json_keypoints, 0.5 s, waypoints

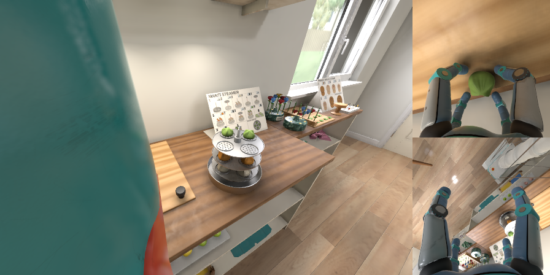R 412 -74 550, 0 0 -100, 0 100 0, 126, tips 0 -73 123, 72 0 123, 0 72 123, -72 0 123. L -37 781 27, 7 16 -99, -93 -34 -12, 64, tips 0 39 123, 38 0 123, 0 -38 123, -38 0 123. Base. Head 60 32. Camera 120 77 471, 42 74 -53, 87 -50 0
{"right": {"points": [412.0, -73.9, 670.3, 411.8, -146.8, 550.2, 411.7, -0.7, 550.3], "thumb": [0.0, -72.6, 123.2], "index": [72.4, 0.0, 123.3], "middle": [0.0, 72.4, 123.3], "ring": [-72.4, 0.0, 123.3]}, "left": {"points": [-44.9, 761.8, 145.5, -75.9, 766.3, 22.3, 2.0, 795.1, 32.1], "thumb": [0.0, 38.5, 123.2], "index": [38.1, 0.0, 123.0], "middle": [0.0, -38.5, 123.1], "ring": [-37.8, 0.0, 123.1]}, "base": [0.0, 0.0, 0.000], "head": [1.048, 0.557]}

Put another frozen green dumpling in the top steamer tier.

{"right": {"points": [412.3, -73.1, 670.7, 412.1, -146.2, 550.7, 412.1, -0.1, 550.6]}, "left": {"points": [-44.9, 761.6, 145.0, -68.5, 768.9, 22.8, -5.5, 792.3, 30.7], "thumb": [0.0, 29.6, 123.2], "index": [29.9, 0.0, 123.0], "middle": [0.0, -30.1, 123.2], "ring": [-29.4, 0.0, 123.2]}, "base": [0.3, 0.0, 0.000], "head": [1.046, 0.558]}
